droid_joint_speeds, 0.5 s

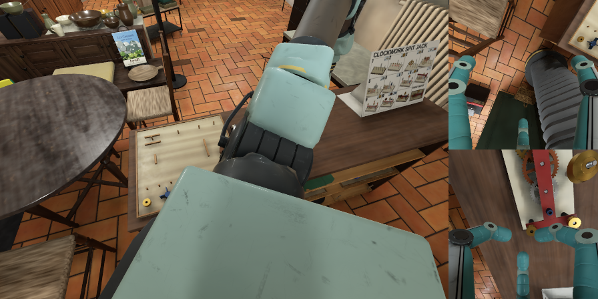R joints 14 120 -116 79 0 54 147, -70 -719 177, 5 9 -100, -8 -99 -9, 37, tips 0 -27 133, 23 13 132, -23 13 132. L joints 112 20 -94 91 -107 115 -57, 487 56 375, 0 0 -100, 0 -100 0, 142, tips 0 82 147, 71 -41 147, -71 -41 147. Torso joints 388. Base. Head -71 53. Camera 48 -73 654, 19 -57 -80, -95 -33 0

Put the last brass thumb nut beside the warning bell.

[0.43, 0.04, 0.14, 0.23, -0.74, 0.30, -0.45, 0.74, 0.000, 0.000, 0.000, 0.000, 0.000, 0.000, 0.000, 0.000, 0.000, 0.00, 0.00, 0.00, 0.00, 0.00, 0.00, 0.00, 0.00, 0.000, 0.000, 0.000, 0.000, 0.000, 0.000, 0.000, 0.000, 0.000, -0.002, 0.000, 0.000, 0.000, 0.00, 0.00]
